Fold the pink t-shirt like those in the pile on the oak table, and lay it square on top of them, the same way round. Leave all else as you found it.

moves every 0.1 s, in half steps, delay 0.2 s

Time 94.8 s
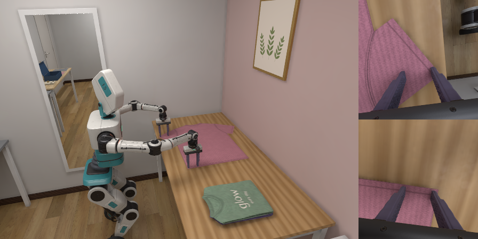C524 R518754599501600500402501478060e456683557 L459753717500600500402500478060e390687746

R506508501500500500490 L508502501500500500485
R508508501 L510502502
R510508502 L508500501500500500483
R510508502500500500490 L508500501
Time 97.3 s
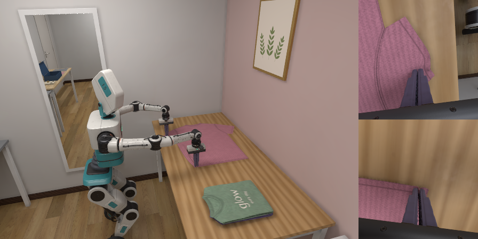C524 R524754601500600500402500478004e456683570 L466753718500600500402500478002e395688744

R494474499 L494474499
R496480499500500502500 L498480500
R498488498 L498488502
hold
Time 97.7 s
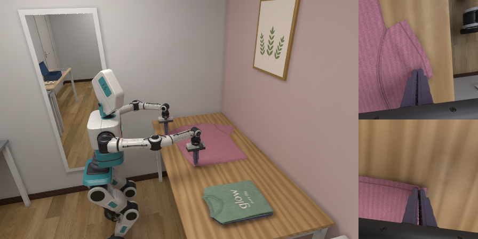C524 R524748600500600500402500478004e456680567 L465748718499600501402499478002e395686744

R500500500
R500500500
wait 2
R490500496 L490500496
R481500495 L481500495
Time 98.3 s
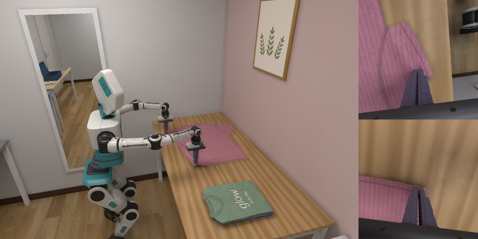C524 R523748601500600500402500478004e456680568 L465747718499600500402499478002e395686744

R473500494 L475498494
R471498493 L473498494
R469498493 L469500493
R467498493 L467500493
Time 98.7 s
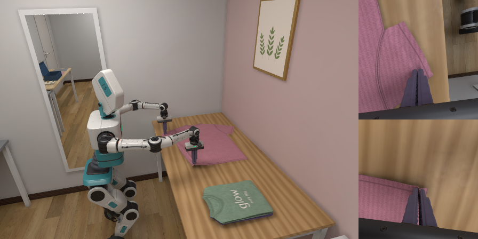C524 R519747599500600500402500478004e456681557 L460747717500600501402500478002e391686746

R465498492 L465498492
R463498492 L463498492
R459500489e491498456 L459500491
R457500489e489496456 L457500491
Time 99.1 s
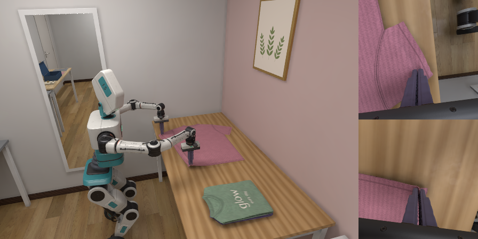C524 R512747598500600500402500478004e455681547 L453747715500600501402500478002e386686749

R457498491e491498458 L457498489
R457498491e490498462 L457498489e470498513
R455496489 L457498491498500502500
R453496488 L455496491
